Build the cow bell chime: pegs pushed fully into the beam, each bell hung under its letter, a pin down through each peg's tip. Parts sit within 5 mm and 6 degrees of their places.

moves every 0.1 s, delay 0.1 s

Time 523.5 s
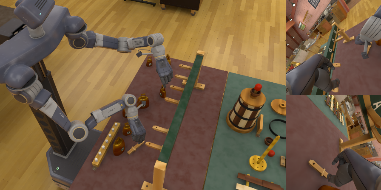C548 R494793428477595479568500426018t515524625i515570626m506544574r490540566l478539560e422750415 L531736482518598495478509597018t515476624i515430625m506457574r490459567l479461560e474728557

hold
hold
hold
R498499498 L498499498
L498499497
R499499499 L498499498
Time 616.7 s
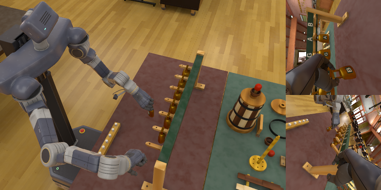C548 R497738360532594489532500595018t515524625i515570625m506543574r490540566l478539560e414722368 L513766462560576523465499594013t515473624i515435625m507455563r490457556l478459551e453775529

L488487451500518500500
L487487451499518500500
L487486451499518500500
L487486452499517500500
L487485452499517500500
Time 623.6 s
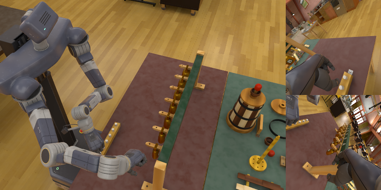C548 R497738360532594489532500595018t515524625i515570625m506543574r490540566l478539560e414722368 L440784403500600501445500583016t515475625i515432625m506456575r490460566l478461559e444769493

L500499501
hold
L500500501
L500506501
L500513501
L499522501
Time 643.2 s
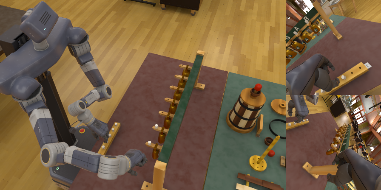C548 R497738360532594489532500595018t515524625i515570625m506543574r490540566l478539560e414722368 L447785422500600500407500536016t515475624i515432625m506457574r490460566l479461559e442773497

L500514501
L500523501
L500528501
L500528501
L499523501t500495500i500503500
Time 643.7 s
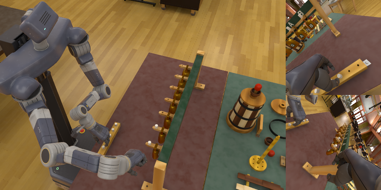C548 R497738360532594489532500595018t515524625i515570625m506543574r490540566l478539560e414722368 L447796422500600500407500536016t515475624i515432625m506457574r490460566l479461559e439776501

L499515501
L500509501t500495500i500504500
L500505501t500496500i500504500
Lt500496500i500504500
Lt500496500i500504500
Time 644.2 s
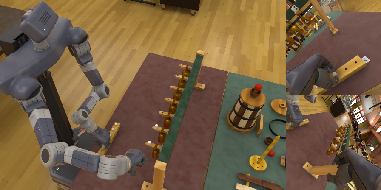C548 R497738360532594489532500595018t515524625i515570625m506543574r490540566l478539560e414722368 L447803422500600500407500536007t515468624i515437625m506457574r490460566l479461559e437778505

Lt500496500i500504500
Lt500498500i500504500
Lt500497499i500503499
Lt501493498i501506498m500500498r500500498l500500499
L499494501t501490497i501508497m500500497r500500497l500500497
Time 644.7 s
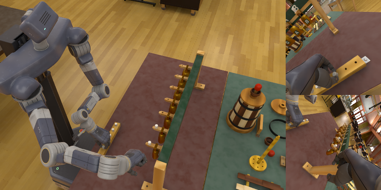C548 R497738360532594489532500595018t515524625i515570625m506543574r490540566l478539560e414722368 L447802422500600500407500536003t515466625i516440625m506457574r490460566l479461559e437778505

L499487501t501491497m500500497l501500497
L500481501m500500497r500500497
L502477502m500500497r500500497l501499498
L511471504m500500497l500500498
L522467506t500493498i501507498m500500497r500500497l500500498e517490493
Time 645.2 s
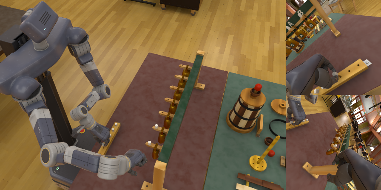C548 R497738360532594489532500595018t515524625i515570625m506543574r490540566l478539560e414722368 L448794422500600500407500536002t515465624i516440625m507456570r490460562l479460555e439776502

L533466508m500500497r500500497l500500498
L539468510
L541469511t501493498m500500497r500499498l500499499
L542470512l500499499
L542470512m500499498r499499499
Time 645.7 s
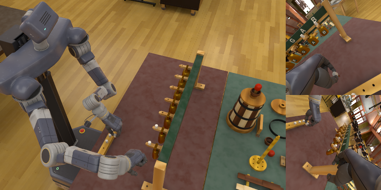C548 R497738360532594489532500595018t515524625i515570625m506543574r490540566l478539560e414722368 L470775427500600500407500536002t515465624i516440625m507456565r491460558l479460553e450769500

L541470513r499498499l500499499
L540469513
L540468514
L539466515500499499500
L537465516e523476502
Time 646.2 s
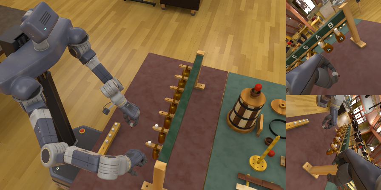C548 R497738360532594489532500595018t515524625i515570625m506543574r490540566l478539560e414722368 L493758434500600500407500536003t515465624i516440625m507455564r490458557l478459552e462760500

L536465516
L537465516
L537466516
L537467515
L539472512
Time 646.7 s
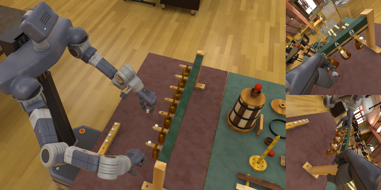C548 R497738360532594489532500595018t515524625i515570625m506543574r490540566l478539560e414722368 L513739442500600500406500535003t515465624i516440625m507455564r490458557l478459552e473746501

L539479508
L531490504
L520499500
L509502499
hold
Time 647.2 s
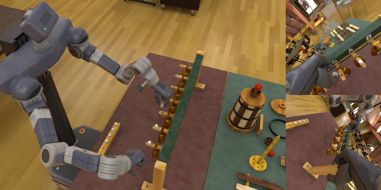C548 R497738360532594489532500595018t515524625i515570625m506543574r490540566l478539560e414722368 L527734443500600500406500535003t515465624i516440625m507455564r490458557l478459552e477738501

hold
L499499502
hold
hold
L500504500
L501508499500500499500
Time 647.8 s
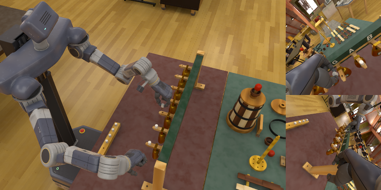C548 R497738360532594489532500595018t515524625i515570625m506543574r490540566l478539560e414722368 L528734443500600500406500535003t515465624i516440625m507455564r490458557l478459552e477738502

L501510500500500498500
L501510500
L500510501
L499511502
L499510502
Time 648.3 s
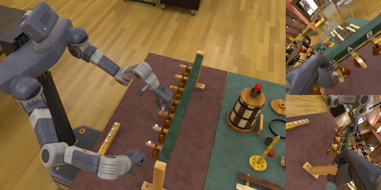C548 R497738360532594489532500595018t515524625i515570625m506543574r490540566l478539560e414722368 L528741442502600500406502535003t515465624i516440625m507455564r490458557l478459552e475743503

L500510501
L500510501
L499509502
L499505502
hold
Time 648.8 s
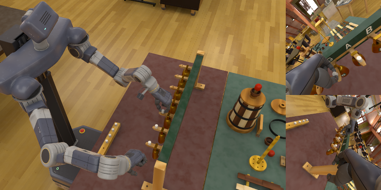C548 R497738360532594489532500595018t515524625i515570625m506543574r490540566l478539560e414722368 L529746443502600500406502535003t515465624i516440625m507455564r490458557l478459552e474746504

hold
Lt501495499i501505499
L498500501t500498500i500502500
Lt500501500i500499500
Lt500502500i500498500
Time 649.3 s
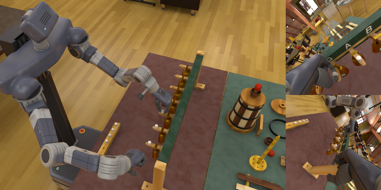C548 R497738360532594489532500595018t515524625i515570625m506543574r490540566l478539560e414722368 L528746442502600500406502535004t515466624i515439626m507455564r490458557l478459552e474746504

Lt500503500i500497500
Lt500503500i499496500
Lt500503500i499498500m500500502r500501502l500501501
Lt500503500i499498500m500499504r500501504l500500503
L500498502i500499500m500501506l500501504
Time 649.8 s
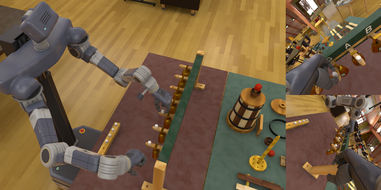C548 R497738360532594489532500595018t515524625i515570625m506543574r490540566l478539560e414722368 L528746442502600500406502535010t515470624i515435626m507455565r490458558l478459552e474746504

L500492502m499500504
L498486502r500500502
L493483502m500501504r500500502l500500502
L486485503r500500502
L474491500m500501504r500500502e499501498
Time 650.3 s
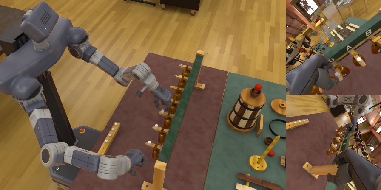C548 R497738360532594489532500595018t515524625i515570625m506543574r490540566l478539560e414722368 L527741443502600500406502535011t515471624i515434626m506456571r490459563l478460557e475744503

L463500495t500503500i500498500r500500502l501500501e495507497
L458511489r500500502
L457519486l501500501
L457525487500500501500r500501501l500501501
L457527489r500501501
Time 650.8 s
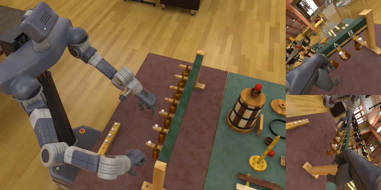C548 R497738360532594489532500595018t515524625i515570625m506543574r490540566l478539560e414722368 L504747437502600500406502535015t515474624i515432626m506457574r490459565l479460558e468752500

L458527491
L458527493l501500501
L457527495500501501500l501500501
L456527496
L456526498500500501500
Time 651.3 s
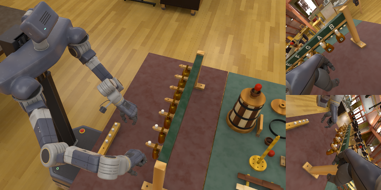C548 R497738360532594489532500595018t515524625i515570625m506543574r490540566l478539560e414722368 L481762433501600500407501536015t515474624i515432626m506457574r490460566l479461560e457764500

L457526499
L457527499
L458528500e482515506
L460529501
L465528501500500501500
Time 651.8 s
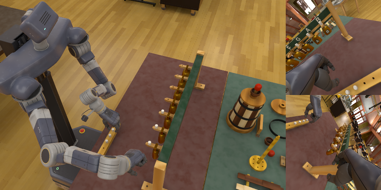C548 R497738360532594489532500595018t515524625i515570625m506543574r490540566l478539560e414722368 L458777432501600500407501536015t515474624i515432626m506457574r490460566l479461560e446773503

L476523501
L487517501
L495509501
hold
hold
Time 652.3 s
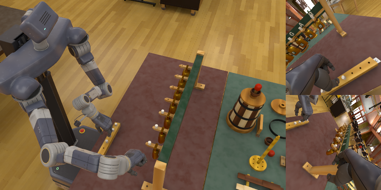C548 R497738360532594489532500595018t515524625i515570625m506543574r490540566l478539560e414722368 L451785432500600500407500535015t515474624i515432626m506457574r490460566l479461560e441776506

hold
L499506501
L499514501
L500522501
L500528502
L500528502500501500500
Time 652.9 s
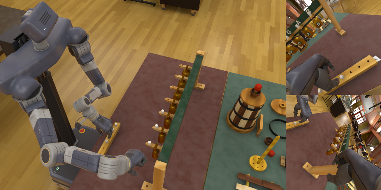C548 R497738360532594489532500595018t515524625i515570625m506543574r490540566l478539560e414722368 L451792432500600500406500535015t515474624i515432626m506457574r490460566l479461560e438779510

L499523501t500496500i500505500
L500515501t500495500i500506500
L499509501t500495500i500506500
L499505501t500496500i500507500
L499502501t500496500i500506500
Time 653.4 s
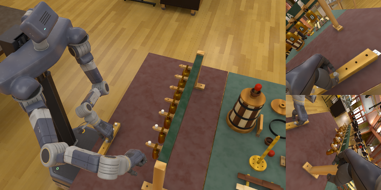C548 R497738360532594489532500595018t515524625i515570625m506543574r490540566l478539560e414722368 L451802432500600500407500536007t515469624i515438626m506457574r490460566l479461560e435781514

L500500501t500496500i501507500
Lt500499500i500504499
Lt500496498i501507497m500500499r500500499l500500499
Lt501491497i502511496m500500497r500500497l500500497
Lt501487496i502513495
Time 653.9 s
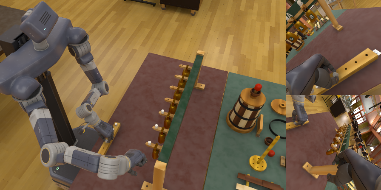C548 R497738360532594489532500595018t515524625i515570625m506543574r490540566l478539560e414722368 L451802432500600500407500536004t515468625i516442626m506457574r490460566l479461560e435781514

Li502512496m500500497r500500497l501500497
L499496501t501490497i502511496m500500497r500500497l501499498
L499489501i502510497m500500497l501499498
L499482501t501492498m500500497r500500497l500500498
L500478501i501509497m500500497l500500498
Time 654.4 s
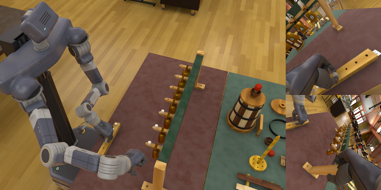C548 R497738360532594489532500595018t515524625i515570625m506543574r490540566l478539560e414722368 L451800432500600500407500536003t515467624i516442626m506456569r490460561l479460555e436781512

L508474504m500500497r500499497l500500498e513493491
L521469509t502492498i501508497m500500497l500499498e517491494
L533467513m500500497
L540468515m500499498r500499499l500499499
L543469517
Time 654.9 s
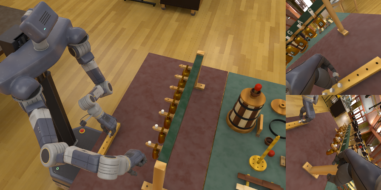C548 R497738360532594489532500595018t515524625i515570625m506543574r490540566l478539560e414722368 L462784436500600500407500536004t515468624i516443626m506456564r490459558l478459552e444776510

L545470518t501492498r500498499
L545471518i501507498
L544471519
L543470520
L542469520
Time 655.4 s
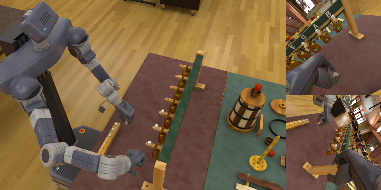C548 R497738360532594489532500595018t515524625i515570625m506543574r490540566l478539560e414722368 L484770444500600500407500536004t515468624i516442626m506455564r490457557l478459552e453771511

L541469521
L540468522e526478505
L539467522e526476506
L539466523500499499500
L538465523
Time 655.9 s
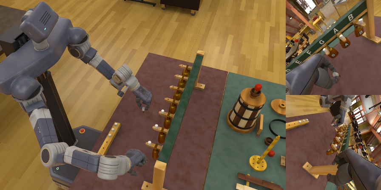C548 R497738360532594489532500595018t515524625i515570625m506543574r490540566l478539560e414722368 L506753455500600500407500536004t515467624i516442626m506455564r490457557l478459552e467760513

L537465523
L538468521
L541472518
L537482512
L528495505
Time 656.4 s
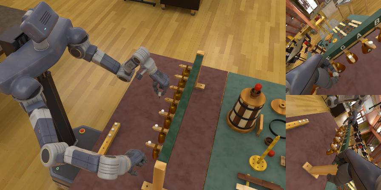C548 R497738360532594489532500595018t515524625i515570625m506543574r490540566l478539560e414722368 L528735466500600500407500536004t515467624i516442626m506455564r490457557l478459552e478745515

L516502500
hold
hold
hold
L499500501
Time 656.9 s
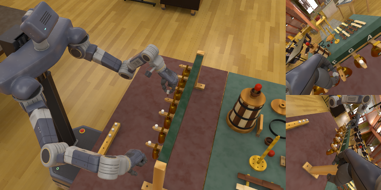C548 R497738360532594489532500595018t515524625i515570625m506543574r490540566l478539560e414722368 L536734466500600500407500536004t515467624i516442626m506455564r490457557l478459552e480742515

hold
hold
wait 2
L500504500
L501508499501500501500
L502510499
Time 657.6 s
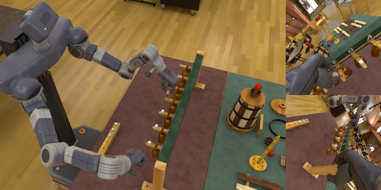C548 R497738360532594489532500595018t515524625i515570625m506543574r490540566l478539560e414722368 L537736466500600500407500536004t515467624i516442626m506455564r490457557l478459552e479742515

L502509499501500500500
L501510500
L499511501
L499511502
L499510502
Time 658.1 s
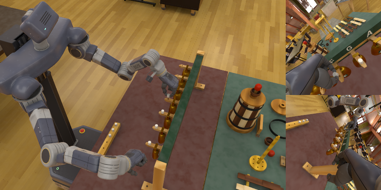C548 R497738360532594489532500595018t515524625i515570625m506543574r490540566l478539560e414722368 L538741465499600502407499536004t515467624i516442626m506455564r490457557l478459552e478745516

L499510501
L499509501
L499505501
hold
hold
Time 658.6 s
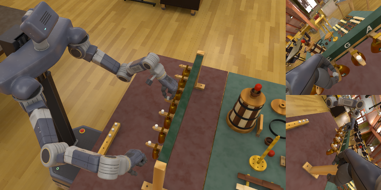C548 R497738360532594489532500595018t515524625i515570625m506543574r490540566l478539560e414722368 L538746466499600502407499536004t515467624i516442626m506455564r490457557l478459552e476748517

hold
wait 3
Lt500496499i500504499
Lt499500500i500501500
L499500502t500502500i500499500
Lt500503500i500497500
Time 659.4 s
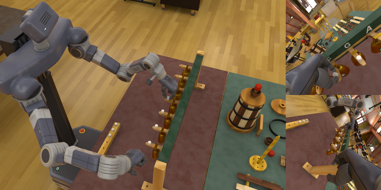C548 R497738360532594489532500595018t515524625i515570625m506543574r490540566l478539560e414722368 L538746466500600502407499536005t515468624i516441626m506455564r490457557l478459552e476748517

Lt501504500i500496500
Lt500504500i499493499m500500502r500501502l500500502
Lt500501500i499495499m500502504r500502503l501502503
Lm500502505r500503504l501502503
L499498501m500500503r500503504l500501502
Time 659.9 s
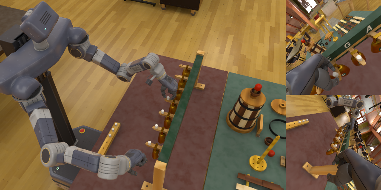C548 R497738360532594489532500595018t515524625i515570625m506543574r490540566l478539560e414722368 L538746466499600502407499536012t515472624i515434625m506457567r490459559l479460554e476748517

L499491501m500500502r500502503l500500502
L497484501i500501500m500500502r500500502l500500502
L490482502m500500502r500500502
L481485503m500500502l500500502
L469493499m500500502r500500502e497506501
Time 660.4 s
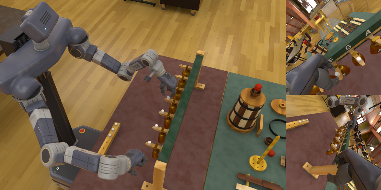C548 R497738360532594489532500595018t515524625i515570625m506543574r490540566l478539560e414722368 L535740466500600502407499536011t515472624i515434625m507457570r490461564l478460557e478746516

L460504493t500503500i500498500m500500502r500499501l500500502
L458516487m500500502r500499501
L459525481i500498500m500500502r500499501
L459530479499500500500m500499502
L460531480
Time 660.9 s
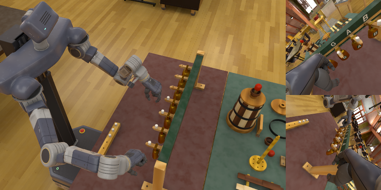C548 R497738360532594489532500595018t515524625i515570625m506543574r490540566l478539560e414722368 L512749458500600501407500536015t515474624i515432625m507457573r490460566l478460559e470757513

L459530482
L457529483
L456527484
L455526486499500501500
L453524488
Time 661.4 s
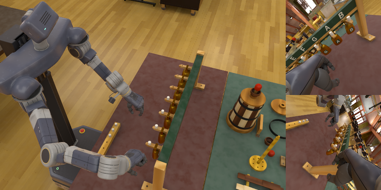C548 R497738360532594489532500595018t515524625i515570625m506543574r490540566l478539560e414722368 L491763449500600501407500536016t515474624i515432625m507456574r490460566l478460559e459767512

L452523490
L452523491e480513501
L452523492
L454523493
L458524494500501500500
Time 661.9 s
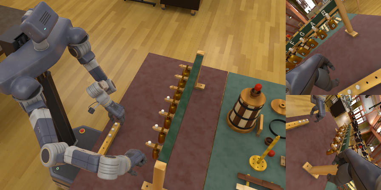C548 R497738360532594489532500595018t515524625i515570625m506543574r490540566l478539560e414722368 L463778443500600500407500536016t515474624i515432625m507456574r490460566l478460559e444777512

L471521497
L484517499
L494509500
L498503501
hold
